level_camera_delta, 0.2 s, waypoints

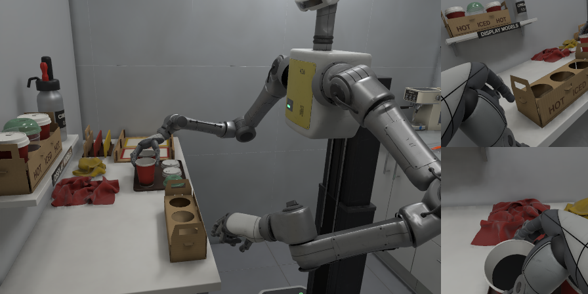R -311 548 1409, 2 77 -64, -100 0 -3, 77, tips 11 6 134, 25 99 136, 6 99 135, -11 96 131. L 36 542 827, -27 85 45, 92 37 -15, 47, tips 12 -8 134, 16 -94 136, 6 -47 81, -11 -36 72. Base. Camera 1505, 1 31 95, 100 -2 0

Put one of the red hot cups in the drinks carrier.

R500488500501499501485t500508500i499493500m500499500r500499500 L500500500500500500499t500499500i500501500m500501499r500500500 B500501500
